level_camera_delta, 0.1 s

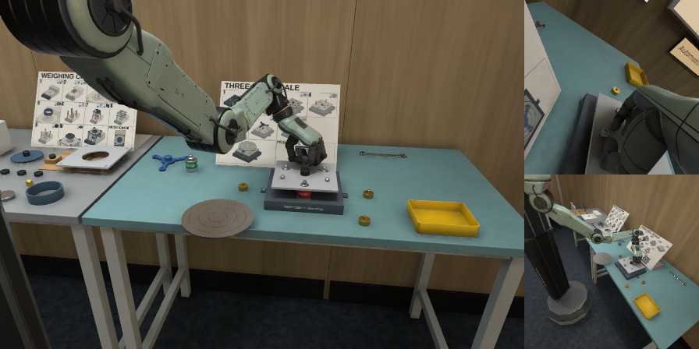R 135 487 1068, 0 100 0, 90 0 -43, 5, tips 21 39 128, 24 74 131, 8 52 89, -13 48 80. Base. Camera 1405, 0 44 90, 100 0 0

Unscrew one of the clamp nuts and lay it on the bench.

R503500511500500500499t500501500i500500499m500501500r500500500
